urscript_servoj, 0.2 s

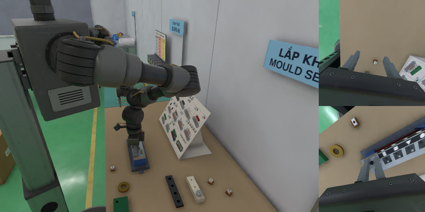R joints 74 6 -128 120 -62 -34 -122, 284 -114 91, 0 0 -100, 60 80 0, 17. L joints 86 36 -124 109 -56 -14 48, 440 275 143, 0 0 -100, 93 -37 0, 68. Torso joints 913. Base. Camera -54 -774 728, 52 72 -46, 81 -59 0
servoj([1.2858, 0.1108, -2.2364, 2.0961, -1.0824, -0.5851, -2.1317]) # right
rq_move(216) # right
servoj([1.5041, 0.6308, -2.1589, 1.8957, -0.9826, -0.2414, 0.8299]) # left
rq_move(97) # left
set_torso([0.913])
set_base([0.000, 0.000, 0.0000])

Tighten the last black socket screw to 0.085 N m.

servoj([1.2859, 0.1128, -2.2366, 2.0963, -1.0820, -0.5852, -2.1335]) # right
rq_move(255) # right
set_base([0.000, 0.000, 0.0001])
